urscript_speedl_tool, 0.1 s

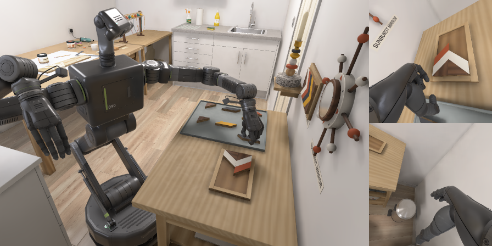R -359 405 534, 0 100 0, 71 0 -71, 96, tips 15 -12 123, 21 106 124, 4 106 125, -13 107 122, -28 104 102. L 297 602 832, 2 100 1, -23 -1 97, 21, tips 17 -22 106, 17 -72 108, 6 -43 74, -10 -42 65, -22 -40 59. Base. Camera 663, 1 53 85, 100 -2 0

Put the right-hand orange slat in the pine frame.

speedl(in_tool([0.000, 0.000, 0.000, 0.00, 0.00, 0.00]), a=5) # right
rq_move(0) # right
set_thumb([0.000, 0.000, 0.000]) # right
set_index([0.000, 0.000, 0.000]) # right
set_middle([0.000, 0.000, 0.000]) # right
set_ring([0.000, 0.000, 0.000]) # right
set_little([0.000, 0.000, 0.000]) # right
speedl(in_tool([-0.127, 0.230, 0.004, 0.03, -0.18, 0.42]), a=5) # left
rq_move(199) # left
set_thumb([0.000, 0.000, 0.000]) # left
set_index([0.000, 0.000, 0.000]) # left
set_middle([0.000, 0.000, 0.000]) # left
set_ring([0.000, 0.000, 0.000]) # left
set_little([0.000, 0.000, 0.000]) # left
set_base([0.000, 0.000, 0.00])
